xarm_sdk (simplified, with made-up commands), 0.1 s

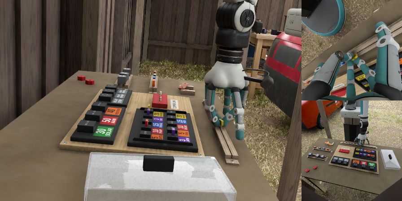R 393 195 888, 0 0 -100, 100 -4 0, 0, tips 0 -6 145, 89 -29 145, 4 9 146, -7 2 145, -89 -29 145. Base. Camera 592 1028 1153, -3 -96 -26, -100 0 8
arm.set_servo_cartesian([393.2, 194.6, 888.1, -180.0, 0.0, 87.8])
arm.set_gripper_position(0)
arm.move_thumb(0.0, -6.3, 144.9)
arm.move_index(89.2, -28.9, 145.3)
arm.move_middle(4.2, 9.0, 146.1)
arm.move_ring(-7.0, 2.0, 144.6)
arm.move_little(-89.4, -29.3, 144.8)
base.move(0.0, 0.0, 0.0)

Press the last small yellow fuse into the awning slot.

arm.set_servo_cartesian([393.7, 194.6, 886.0, -179.9, 0.0, 87.8])
arm.move_thumb(0.0, 5.9, 137.0)
arm.move_index(89.3, -28.7, 145.5)
arm.move_middle(-3.6, -4.6, 136.5)
arm.move_ring(-0.1, -1.8, 139.9)
arm.move_little(-89.3, -29.1, 144.9)
